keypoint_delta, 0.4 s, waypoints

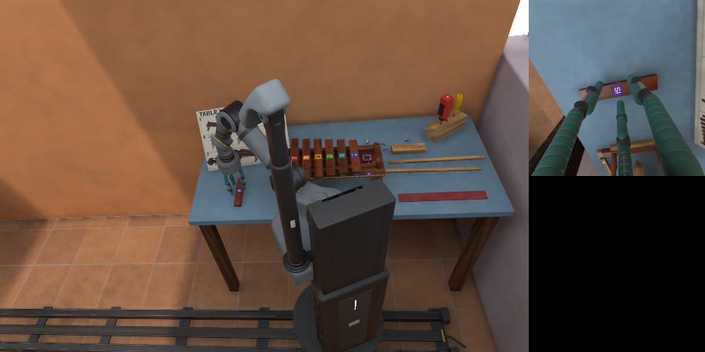R -322 1292 1146, 0 100 0, -44 0 90, 55. Base. Camera 1329, -11 73 68, 99 15 0

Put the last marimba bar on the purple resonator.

R501521501
